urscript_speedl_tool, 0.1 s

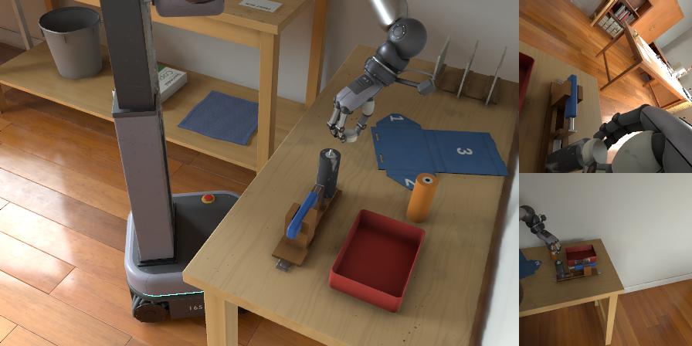R 188 599 808, 0 100 -1, -93 0 -38, 21, tips 11 22 104, 20 55 105, 5 55 105, -9 36 47. Base. Camera 773, 2 66 75, 100 -3 0

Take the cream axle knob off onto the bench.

speedl(in_tool([0.011, -0.062, 0.059, -0.05, 0.00, 1.85]), a=5)
rq_move(235)
set_thumb([0.000, 0.000, 0.000])
set_index([0.000, 0.000, 0.000])
set_middle([0.000, 0.000, 0.000])
set_ring([0.000, 0.000, 0.000])
set_base([0.000, 0.000, 0.00])
